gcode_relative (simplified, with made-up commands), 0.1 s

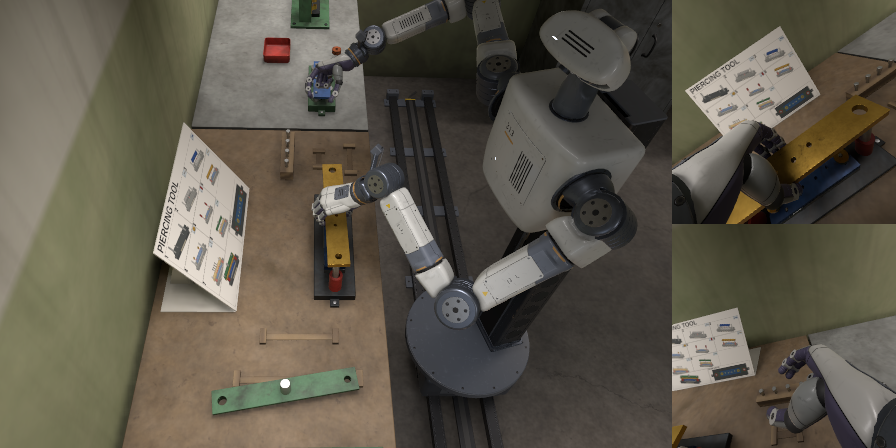R 434 -522 225, 44 63 -64, 82 -58 0, 50, tips 15 14 124, 23 79 125, 7 80 126, -10 40 66, -21 39 59. L 503 -138 161, -4 -17 -99, -93 37 -3, 47, tips 16 -14 125, 20 -77 126, 4 -73 126, -12 -73 122, -28 -71 110. Base. Camera 788 676 1219, -21 -58 -79, -96 28 4

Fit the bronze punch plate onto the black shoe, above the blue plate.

T1 G91 G1 X0.0 Y0.0 Z0.0 A0.0 B0.0 C0.0 S49.8
T2 G91 G1 X-1.1 Y-1.2 Z-2.6 A-0.1 B0.1 C-0.5 S31.6
